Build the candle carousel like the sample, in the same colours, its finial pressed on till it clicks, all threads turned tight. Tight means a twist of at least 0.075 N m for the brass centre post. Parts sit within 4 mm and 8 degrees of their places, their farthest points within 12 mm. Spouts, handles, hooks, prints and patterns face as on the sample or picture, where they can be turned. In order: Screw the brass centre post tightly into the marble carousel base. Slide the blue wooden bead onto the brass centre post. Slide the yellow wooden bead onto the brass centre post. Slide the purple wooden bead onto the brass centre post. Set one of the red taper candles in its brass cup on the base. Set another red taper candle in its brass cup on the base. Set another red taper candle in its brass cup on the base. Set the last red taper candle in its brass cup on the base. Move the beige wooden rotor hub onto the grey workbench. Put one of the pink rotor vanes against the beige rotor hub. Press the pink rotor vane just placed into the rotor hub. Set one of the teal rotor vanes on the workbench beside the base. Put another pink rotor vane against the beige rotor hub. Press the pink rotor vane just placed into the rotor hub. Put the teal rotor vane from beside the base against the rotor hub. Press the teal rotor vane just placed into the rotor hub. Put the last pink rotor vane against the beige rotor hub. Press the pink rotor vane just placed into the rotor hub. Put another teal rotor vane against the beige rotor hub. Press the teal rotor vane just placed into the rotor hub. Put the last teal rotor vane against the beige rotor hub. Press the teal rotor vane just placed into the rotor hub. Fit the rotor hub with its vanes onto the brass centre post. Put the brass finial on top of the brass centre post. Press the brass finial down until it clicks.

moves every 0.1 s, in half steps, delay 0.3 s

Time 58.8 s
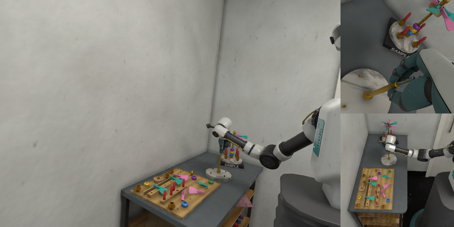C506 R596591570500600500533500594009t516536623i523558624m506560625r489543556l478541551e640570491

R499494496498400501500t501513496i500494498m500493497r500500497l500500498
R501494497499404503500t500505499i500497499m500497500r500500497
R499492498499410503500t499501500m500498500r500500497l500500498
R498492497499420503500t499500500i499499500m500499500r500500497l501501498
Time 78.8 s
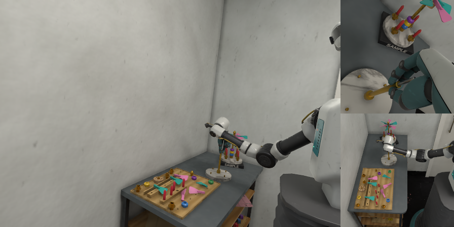C506 R595591570499600499561501579002t516539623i524555624m506557624r489543556l478542551e629566490

R507494496500554500500t501511496i498496498m500494497
R506494494500536500500t500503499i499499499m500499499
Rt500499500i500501500m500502500
R507496496500484500500t500499500i500501500
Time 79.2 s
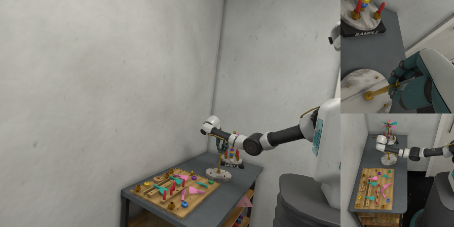C506 R595591571500600500594500534002t516539623i524555624m506556624r489543556l478542551e614553493

R507496496500458500500i500501500
R506496494500444500500
R505498497500436500500t499501499
R503498498501422502500
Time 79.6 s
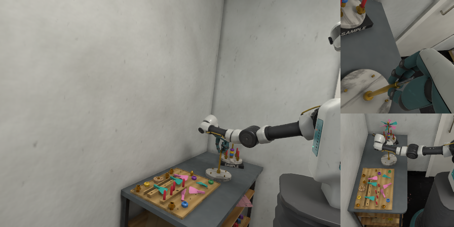C506 R595591571500600500597500523006t516537624i524557625m506558624r489543556l478542551e611548494

R503498498499410503500i500498499
R503498498500400500500
R502496499500396500500t499502499
R501496497500396500500i500498499
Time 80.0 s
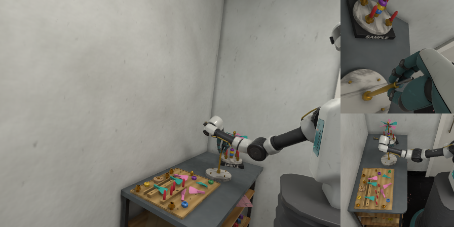C506 R596591570500600500578500563007t516536623i524558625m506558624r489543556l478542551e623563491

R501496497501396502500
R499496496501396502500t499498501i499501501m501501501r501498510l501497509
R499496496498396501500t500503500i498499501m500499500r501498509l501498508
R499494496498398501500t501509497i498496499m500496498r500499504l501499504
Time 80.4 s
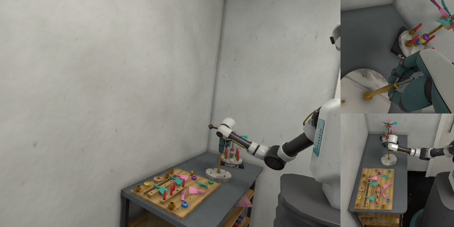C506 R596591570501600500515500599007t516536623i525558624m506558624r489543556l478542551e647570492

R498494497499404503500t500498501i499502500m500502500r500500502l500500502
R498494497499412503500t499495502m500503501r500500502
R498494497499418503500t499493503m501504502r500500502
R499494498499422503500t499497501r500500502l500500501
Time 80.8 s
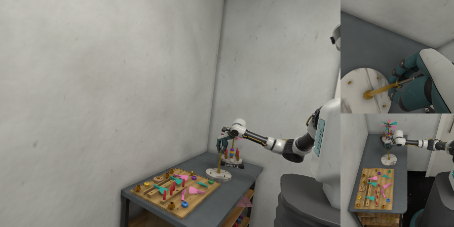C506 R596591570501600500444501583005t516538623i524559625m506558624r490541564l479539558e670559499

R500496500498424501500
R499496498500424500500t500501499
R498496497501428502500t500507499i500496500m500494499
R499496496501436502500t500506500
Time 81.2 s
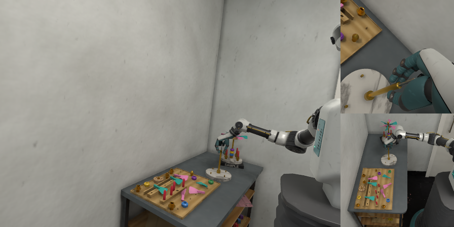C506 R596591570501600500407501536014t515532625i523561625m507561626r490541565l478539559e673550504

R501496497500444500500i500496500m499494499
R501496497502446499500t500499500i500495500m499500500
R498496494502458499500
Ri500495500
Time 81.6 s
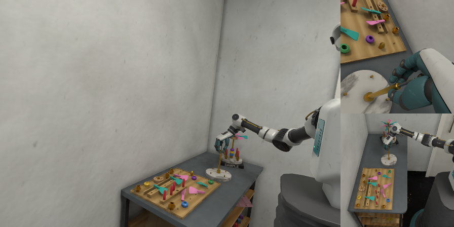C506 R596591571499600500401499485007t515536625i523558625m507558626r490540566l478539559e657549507

Rt500507498i500499499m500498499
R504496495t500515496i499497498m500494498r500500497l501500498
Ri499497498
R501496494500500500500t500512496r500500497l501501497
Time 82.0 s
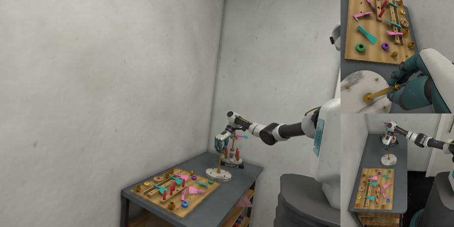C506 R595591571500600500409499458008t516533625i524554626m506558626r490540566l478539559e642543509

R499496496500514500500t501513496i499495498m500494497r500500497l501500497
R499496496500534500500t501514495m500493496r500500497
R502496496500548500500t501515495i499494498r500500497l500500498
R502496496500558500500t501516495r500500497l500500498
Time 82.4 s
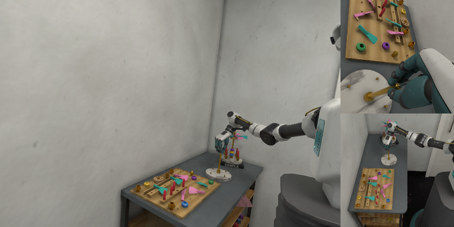C506 R596591571500600500409500459003t516537625i523553625m506557625r490540564l479539557e642543508

R502496496500568500500t500514495i499495498m499493497l500500498
R501496494500576500500r500501497l500501498
R501496494500578500500l500501498
R499496496501576502500t501515495i498495498m499490496
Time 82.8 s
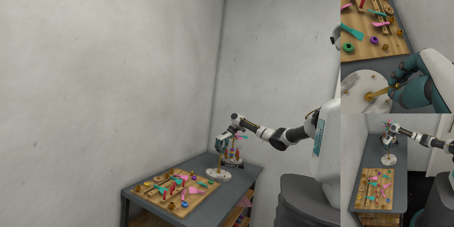C506 R596591571501600500401500489003t516537624i524553625m507557625r490540560l479540554e657549507

R499496496501576502500t502516494i498495498m499489495r499501498l500501499
R501496497500580500500
R501496497500562500500t501512496i499496499m500491496l500501499
R501494497500530500500t501511496i499496498r500502499
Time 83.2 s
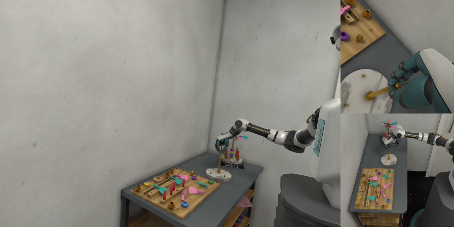C506 R596591570500600500409500542002t515538624i524552624m506557625r491541557l479540552e674550504

hold
R502496499t501513496i499495498m500490495
Rt501512496i499496499
hold
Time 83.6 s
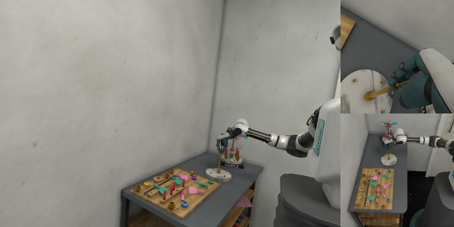C506 R596591570500600500434500575002t515539624i523553625m506558625r490542556l478542551e674555501

R503496498498500501500t500506498i499498499m500495498
R503496498496500505500t500499500i500500499m499500500
R504496499492500510500t500498500i500502500m500502500
R506496501488502515500t500496500i500504500m500504500
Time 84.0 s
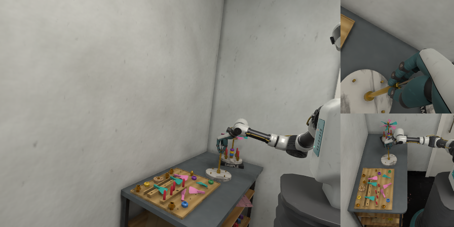C506 R596591570500600500434500575002t516538624i524553625m506557625r490543556l478542551e674555501

R506498501483502521500t500488500i501513501m500512500r500498502l500499502
R507500503479502526500t500487500i501518500m500515500r500499504l500499503
R507506503475502528500i500516500m500509500r500498507l501498506
R507512503475502528500i499507500m501502500l500500504
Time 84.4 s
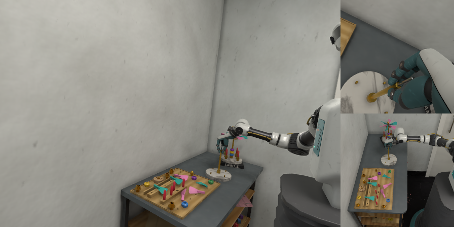C506 R596591570493600494434500575006t516536624i524555625m506560625r490543556l478542551e676552502

R504526502479504526500i499500501r500500504l500500502
R503542501482504524500t499499500r500500502l500500502
R502560499485502517500i500498500r500500502
R502576499490500511500
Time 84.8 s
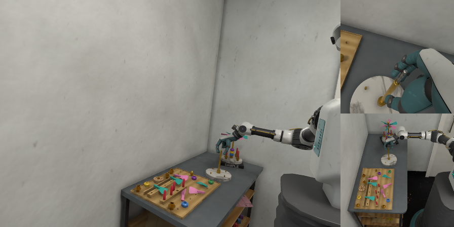C506 R596593571475594478435500576034t516524624i524573625m506572625r490541562l478540556e681545504

R498582497496500505500r500500502l500500502
R499576496r500499501
R499560496r500499501
R501538497l501499501
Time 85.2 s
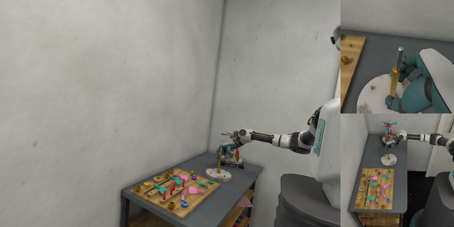C506 R597605571462587468436500577033t515523624i524570625m507571625r490541564l478540558e676552502

R501518497
R501504497
hold
R501496497500500500500
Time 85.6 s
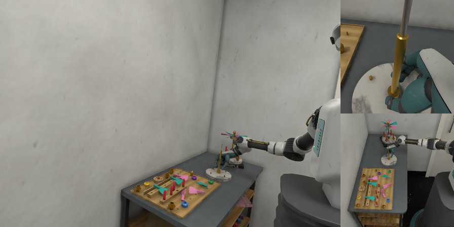C506 R596619571461586468436500577033t515523624i524570625m507571625r490540566l478540559e669559499

hold
R499496496
R498502497
R497510499t500502500i500499500m500498500
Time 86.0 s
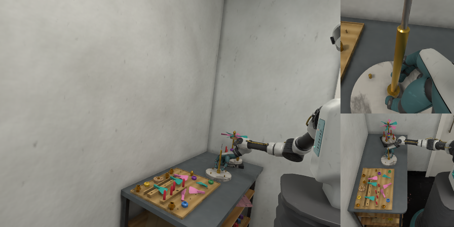C506 R596620571461587468436500577033t515523624i524570625m507571625r490540566l479539560e668560499

R496514498t500505500i500495500m500495500
R498512497t500505500m500495500
R499506498t500505500i500495500m500494500
R501504497t500505500i500495500m500494500
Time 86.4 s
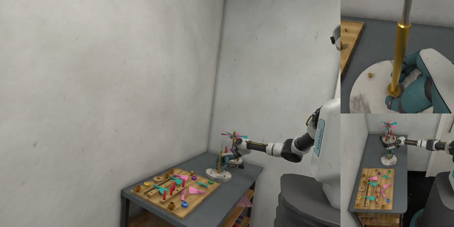C506 R596622571461586468436500577031t515524624i524570625m507570625r490540566l479539560e667561499

R499502496500502500500t500500499i500495500m500494500
R499500496500504500500t500499500i500495500m500499500
R501500494500508500500t501509498i499497499m499496498l500500499
R503500493500514500500t502522493i499493497m499491495r500500497l500500498
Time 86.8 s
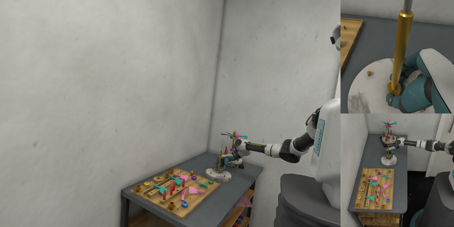C506 R596624572461587468436500577021t515528625i524563626m507564626r490540566l479539560e664561498

R503498493500522500500t503532488i498488495m499485493l501500497
R503498493500528500500t503531487i498487495r500500497
R503498493500532500500t503530488m499484493r500500497l501501497
R503498493500534500500r500500497
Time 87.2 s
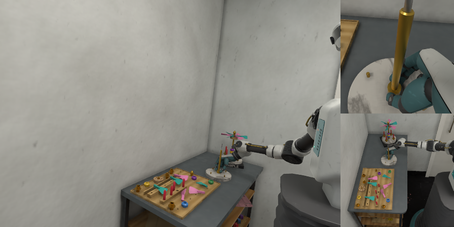C506 R596624571459586471443500582018t515529624i524562625m506563625r490540565l479539558e667562497

R501496494500534500500i497487495r500500497l500500498
R501498494500534500500r500500497l500500498
R501498494500534500500
R501496494500534500500r500501497l500501498
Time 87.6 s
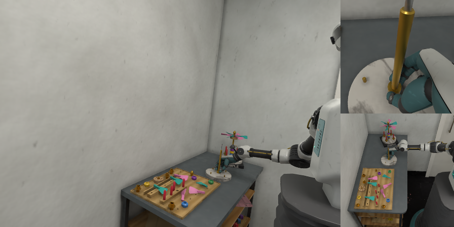C506 R596624571453586482463500593017t516530624i524561625m506563625r490540561l479540555e674566493

R500498493499534498500
R500498493499534498500
R501496494500524500500t502529488r499501499l500501499
R501496494500512500500
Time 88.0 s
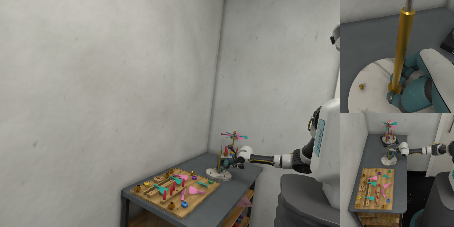C506 R596624571450587494487500599017t516530624i523562625m506563625r491540558l479540553e675570488

hold
R502496496498500501500t501529488r500502499l500501499
hold
hold
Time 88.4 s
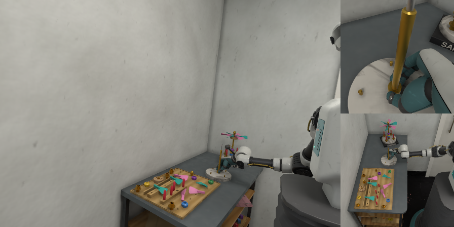C506 R596624571450587501501499600017t516531624i523562625m506563625r490541557l478541552e674574485

Rt501528489m500485493
Rt500514496i499494498m500493497
Rt500499500i500501500m499500500
Rt500498500i500502500m499502500
R501496497t500496500i500504500m500504500
Rt500493500i500506500m501506500r500498502l500499501
Ri500507500m501506500r500499504l501498505
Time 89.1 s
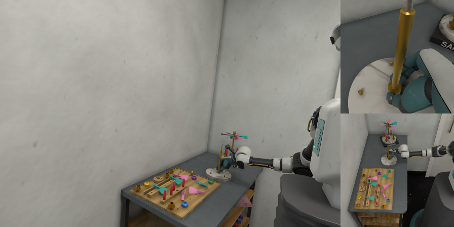C506 R596624571450587501501500600020t516529624i523564625m505564625r490543556l478542551e674573485

Rt500497500i500504500m501504500r500498507l500499503
Rm500501500l501498505
Ri500499500m500499500r500500504l500500503
R499494498r500500502
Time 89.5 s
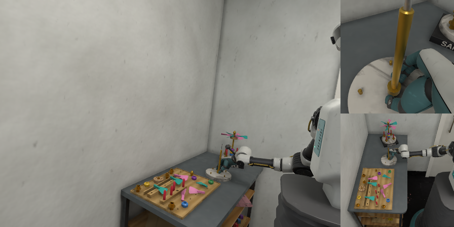C506 R596624571450587500501500600033t516523624i523570625m506571625r490542559l478541554e674573485

R499492498500490500500r500500502l500500502
R500492500500476500500
R499494503500466500500r500500502
R499494503500462500500l500500501
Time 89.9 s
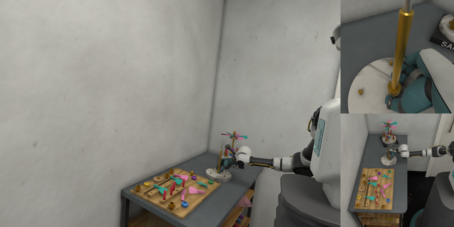C506 R596624571450587500500500600032t516523624i523570625m506570625r490541564l478540557e674573485

R498494501500462500500
R498496501502462499500
R500498500502462499500r500499500l501499501
R498496501500460500500i500499500m500499500
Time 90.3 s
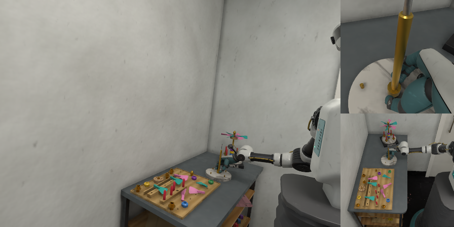C506 R596624571451586488476500597032t516523624i523570625m506570625r490541566l478540559e675569489

R498494501500460500500t499504500i500495500m500495500
R497494499500462500500
R495498496500470500500i500495500m500495500
R497500495t500503500i500495500m500495500
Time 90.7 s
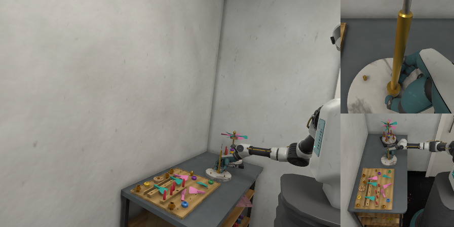C506 R596624572457587475450500587032t516523624i523570625m506570625r490540566l479539560e672564495

R499500496t500503500i500495500m500495500
R501500494502504499500t500499500i500495500m500498500
R501500494500508500500t501506499i500497499m500497498l500500499
R503500493500514500500t502518495i499493497m500492496r500500498l500500498
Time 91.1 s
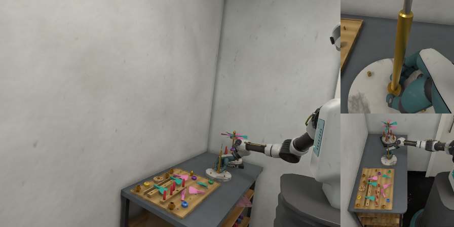C506 R596624572461586468436500577022t515527624i523563625m506564626r490540566l479539560e665562498

R504498495500522500500t503529490i498488495m499486494r500500497l501500497
R504498495500530500500t503529489i498487495m499486494r500500497
R503498493500534500500t503529489i498485495m499484494r500500497l501501497
R503496493500534500500r500500497
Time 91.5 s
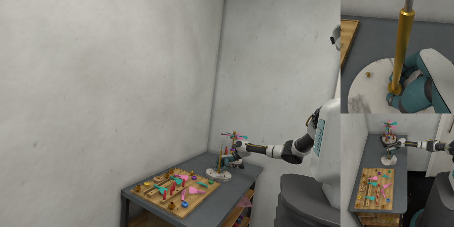C506 R596624571459586471442500582018t515529624i524562625m506563625r490540565l479539559e667562497

R501496494500534500500r500500497l500500498
R501498494500534500500m500484493r500500497l500500498
R502498492500532500500
R500498493500534500500t503529488m500485493r500501497l500501498
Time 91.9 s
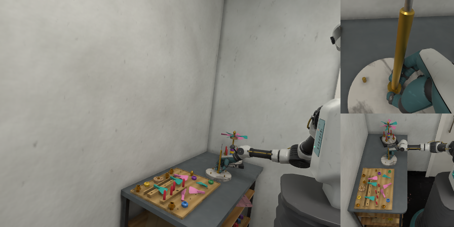C506 R596624571453587482463500593017t515530624i525561625m505562625r490540561l479540555e673566493

R500498493500534500500
R500496493498534501500
R500496493498524501500r499501499l500501499
R499496496500512500500
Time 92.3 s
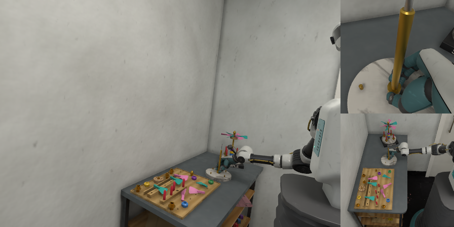C506 R596624571450587494487499599017t515530624i525561625m506562625r491540558l479540553e675570488

hold
Ri496485494r500501499l500501499
Rt503527489i496486494
Rt501513496i498493498m500492497
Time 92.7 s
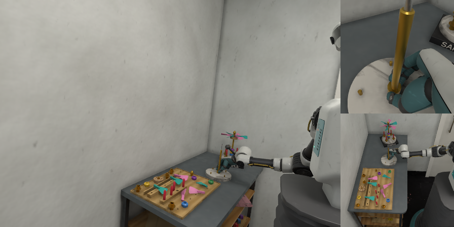C506 R596624571450587501501499600017t515530624i525561625m506563625r490541557l478541552e674573485

Rt500499500i501500500m500500501r500499501l500499501
Rt500498500i501502500m500502500
Rt500496500i501504500m500504500
Rt500493500i500509500m500507499r500500502l500500502
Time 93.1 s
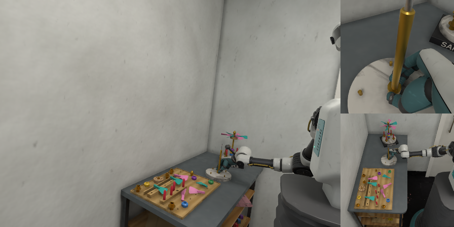C506 R596624571450587501501499600018t515530624i524561625m506563625r490542556l478542551e674574485

Rt500494500i499509499m500507499r500500504
Rt500497501i498505500m500504500r500499504l501497503
Rm500501500r500500506l501498504
Rt500501500i499499500m500499500
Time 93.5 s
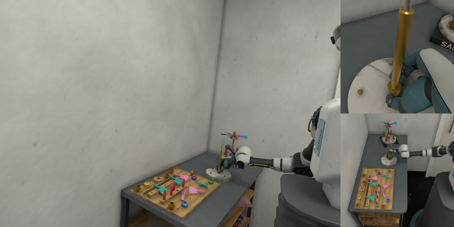C506 R596624571450587501501500600029t515524624i525568626m506569625r490541558l478541553e674573485

R499494498
R499492498500490500500i500499500r500500502l500500502
R500492500500474500500
R501494502500466500500
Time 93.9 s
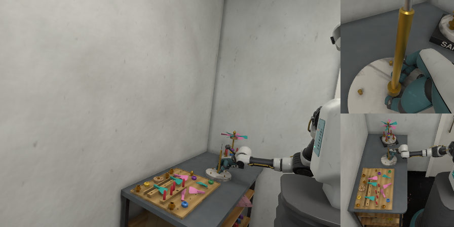C506 R596624571450587501501500600033t515523625i524571625m506571625r490540564l479539557e674573485

R501494502500462500500l501500501
R498496501500462500500
R498496501500462500500
R498496501500462500500
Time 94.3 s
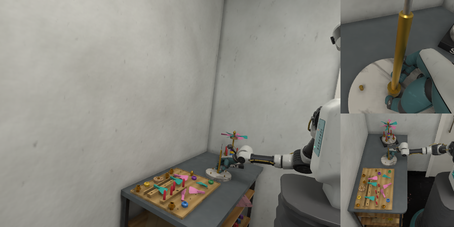C506 R596624571451586491483500599032t515523624i524570625m506571625r490540566l478539559e675570488

R497494499500462500500t500501500i500498500m500499500
R497496499502462499500t500504500i500495500m500496500
R497496499502462499500i500495500m500496500
R496498498500470500500t500504500i500495500m500496500
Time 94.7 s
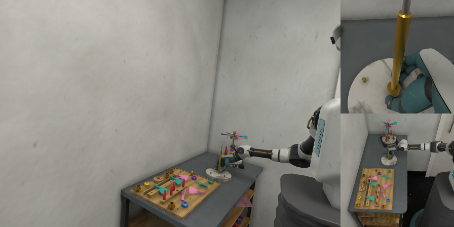C506 R596624571455586478457500590032t515523624i524570625m506571625r490540566l479539559e674565493

R498500497500484500500t500504500i500494500m500495500
R499500496500496500500t500499500i500495500
R501498494500502500500m500495500
R501500494500510500500t500502500m500500499
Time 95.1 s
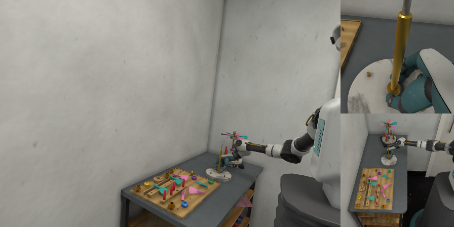C506 R596624572461586468437500578023t515527624i524564626m506566625r490540566l479539559e666562498

R501500494501516497500t501514497i499492498m500495498r500500498l500501499
R503498493501522497500t502526492i498487495m500490495r500500497l500500498
R503496493500528500500t503531488i497484493m499486494l501500497
R503496493500532500500i497483493r500500497l501500497
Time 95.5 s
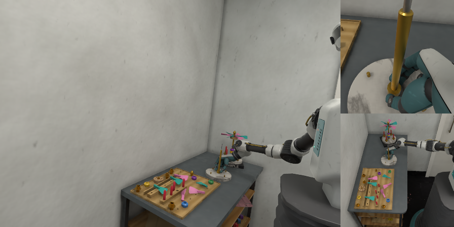C506 R596624572460586470440500580021t515527624i524562626m506563625r490540566l479539559e666562498

R501496494500534500500t504529488i497482493m499485494r500500497
R501496494500534500500r500500497l500500498
R503496493501534502500r500500497l500500498
R501496494501532502500
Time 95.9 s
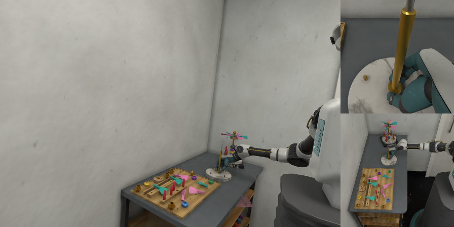C506 R596625571455587479457500590017t515530624i525561625m505563624r490540562l479539556e672565494

R501496494500534500500r500501497l500501498
R501496494498534501500
R500496493500534500500
R501496494500524500500r499501498l500501499
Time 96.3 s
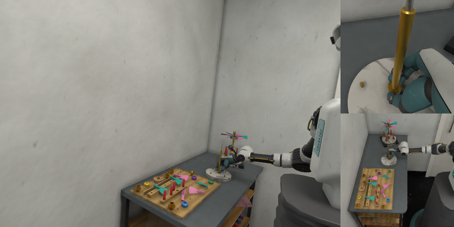C506 R596625571451587491480500598016t515530624i526560625m506562625r490540559l479539554e675569489

R501496497500512500500
R501496497
Rt506529489r500502499l500501499
Rt506527489r500501499
